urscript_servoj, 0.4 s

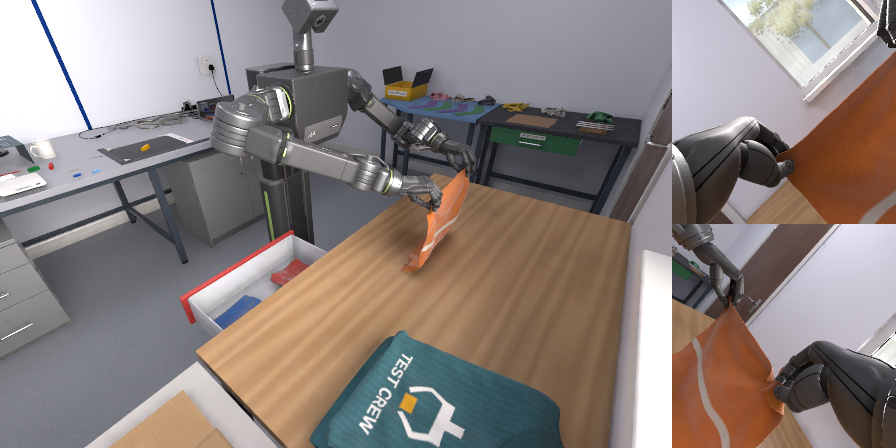R joints 101 53 -121 105 -5 -7 99, 593 -133 1009, 38 34 -86, 64 57 51, 0, tips 13 37 102, 17 49 105, 3 49 105, -11 44 102, -23 46 92. L joints 37 35 -44 116 3 -60 49, 595 108 1009, 56 -11 -82, -81 15 -57, 0, tips 13 -38 102, 18 -48 105, 3 -46 104, -11 -42 102, -23 -44 92. Torso joints 740. Base. Camera 863 -822 1412, -54 64 -54, 77 63 -3
servoj([1.7705, 0.9326, -2.1173, 1.8296, -0.0931, -0.1242, 1.7347]) # right
rq_move(255) # right
set_thumb([0.013, 0.037, 0.102]) # right
set_index([0.017, 0.049, 0.105]) # right
set_middle([0.003, 0.049, 0.105]) # right
set_ring([-0.011, 0.044, 0.102]) # right
set_little([-0.023, 0.046, 0.092]) # right
servoj([0.6415, 0.6083, -0.7677, 2.0276, 0.0504, -1.0534, 0.8527]) # left
rq_move(255) # left
set_thumb([0.013, -0.038, 0.102]) # left
set_index([0.018, -0.048, 0.105]) # left
set_middle([0.003, -0.046, 0.104]) # left
set_ring([-0.011, -0.042, 0.102]) # left
set_little([-0.023, -0.044, 0.092]) # left
set_torso([0.740])
set_base([0.000, 0.000, 0.0000])

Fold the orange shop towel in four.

servoj([1.6531, 0.8266, -2.0433, 1.6075, -0.0988, -0.0328, 1.7275]) # right
set_thumb([0.014, 0.047, 0.098]) # right
set_index([0.017, 0.041, 0.102]) # right
set_middle([0.004, 0.047, 0.103]) # right
servoj([0.6683, 0.5442, -0.7821, 1.8226, 0.0298, -0.9081, 0.8351]) # left
set_thumb([0.014, -0.050, 0.097]) # left
set_index([0.017, -0.038, 0.101]) # left
set_middle([0.003, -0.044, 0.103]) # left
